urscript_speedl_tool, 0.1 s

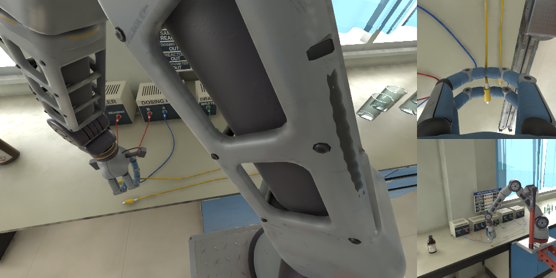R -248 476 237, 7 100 -3, 27 -5 -96, 0, tips 19 -7 132, 18 6 132, -18 12 129, -18 -11 130. Base. Head -9 49. Camera 538, 0 75 66, 100 0 0

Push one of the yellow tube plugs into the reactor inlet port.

speedl(in_tool([-0.010, 0.002, 0.108, -0.19, -0.03, 0.00]), a=5)
rq_move(255)
set_thumb([0.000, 0.000, 0.000])
set_index([0.000, 0.000, 0.000])
set_middle([0.000, 0.000, 0.000])
set_ring([0.000, 0.000, 0.000])
set_base([0.000, 0.000, 0.00])
set_head([0.00, 0.00])
